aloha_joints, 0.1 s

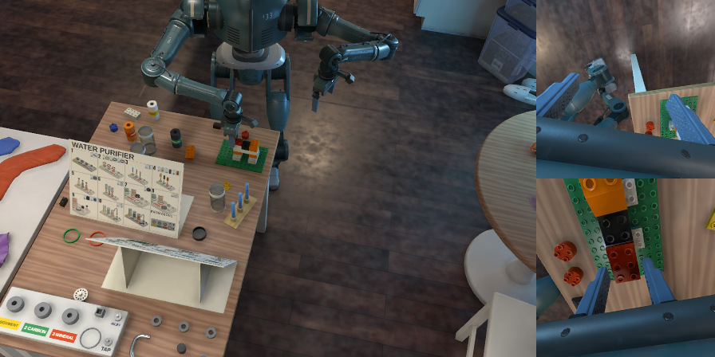R joints 82 25 -95 99 -99 82 -2, 430 -58 96, 0 0 -100, 98 -22 0, 42. L joints 72 68 -57 127 95 -108 -66, 347 277 242, 0 0 -100, 83 -56 0, 110. Torso joints 375. Base. Camera 1677 14 1567, -58 3 -81, 0 100 4
[1.259, 1.181, -0.991, 2.218, 1.654, -1.877, -1.155, 1.00, 1.425, 0.432, -1.666, 1.733, -1.728, 1.438, -0.032, 0.38, 0.375, 0.000, 0.000, 0.000]

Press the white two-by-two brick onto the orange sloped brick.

[1.259, 1.181, -0.991, 2.219, 1.654, -1.876, -1.155, 1.00, 1.425, 0.433, -1.665, 1.734, -1.728, 1.438, -0.032, 0.38, 0.375, 0.000, 0.000, 0.000]
